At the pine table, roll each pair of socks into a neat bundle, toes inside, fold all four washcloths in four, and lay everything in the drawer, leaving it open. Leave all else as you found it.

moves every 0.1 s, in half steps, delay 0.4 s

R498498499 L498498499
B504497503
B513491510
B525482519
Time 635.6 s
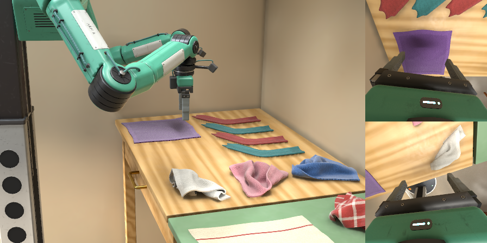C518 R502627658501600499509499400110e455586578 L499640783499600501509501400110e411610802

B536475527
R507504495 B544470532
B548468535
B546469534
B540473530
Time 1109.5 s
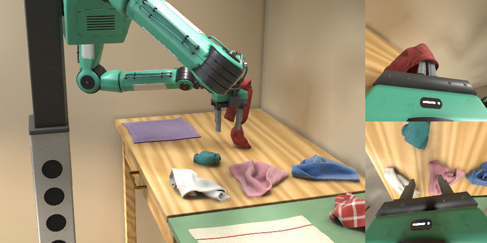C518 R539642665499600500593501536061e522574574 L560620729599510491502425434004e415619758

L510496494473502524500
L510494494475502525500
L507492495476502528500e547484539
L507492495478502529500e549482535
L506492497480500530500e549484528
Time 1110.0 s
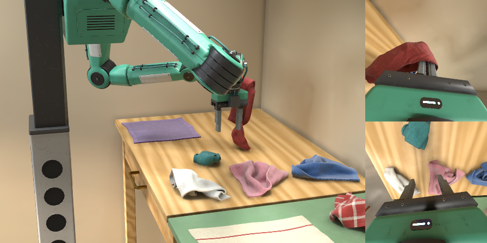C518 R539642665499600500593500536061e522574574 L563620727595526483516411457004e425617770

L504490497483500532500e550484522
L501490498485500533500e551486516
L497492496488500535500e552486509
L496494495493500535500e554484506
L493496496496500537500
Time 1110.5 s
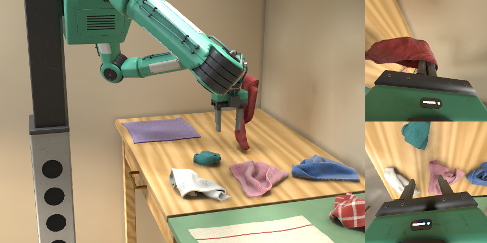C518 R539642665499600500593500536061e522574574 L565619726587543476537411475004e434613777

L488498496498500538500
L486498497504500536500
L483498498506500535500
L481496501510500537500
L479494500511500535500
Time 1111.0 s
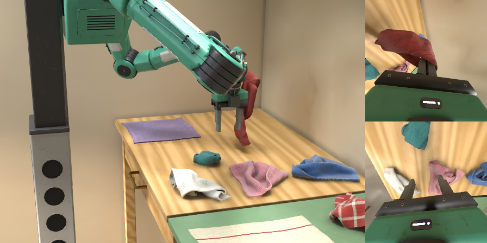C518 R539642665499600500593500536061e522574574 L565617725570566471564425483004e447610780

L478490502513500534500
L477488506516500533500
L475484509517500532500
L474480511519500533500e555468495
L471474512520498531500e558458506
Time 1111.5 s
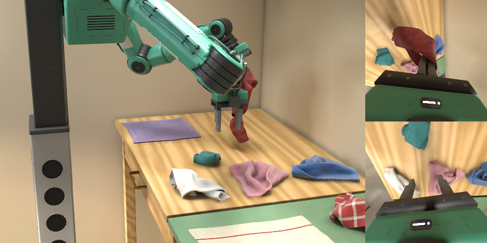C518 R539642665499600500593501536061e522574574 L561616725542588477586454479004e463604778

L473472513521498529500e556454514
L484482509513500518500e536468510
L493492505
hold
hold
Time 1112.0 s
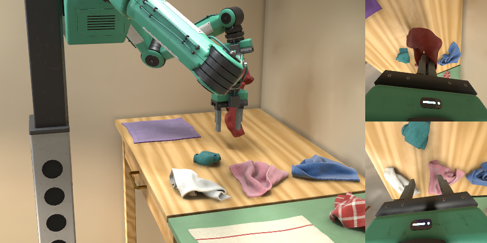C518 R539642665499600500593500536061e522574574 L554611727514599493596485475004e477595778

hold
hold
hold
hold
hold
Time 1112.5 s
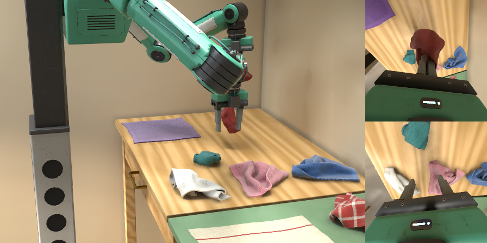C518 R538642665499600500593500536061e522574574 L553610728508600497596491475004e479593779

hold
hold
hold
hold
hold
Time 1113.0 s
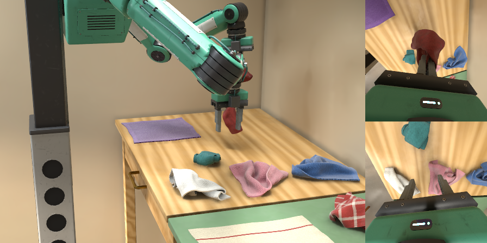C518 R539642665499600500593501536061e522574574 L553610728509600497596491475004e479593779

hold
hold
hold
hold
hold
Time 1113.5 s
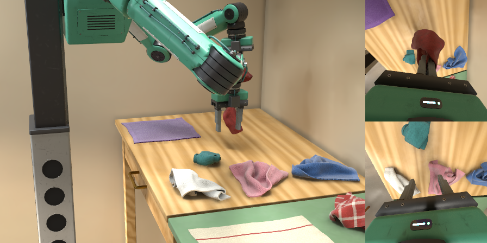C518 R539642665499600500593501536061e522574574 L553610728509600497596491475004e479593779

hold
hold
hold
hold
hold
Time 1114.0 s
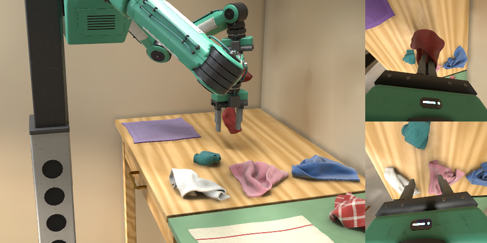C518 R539642665499600500593501536061e522574574 L553610728509600497596491475004e479593779

hold
hold
hold
hold
hold
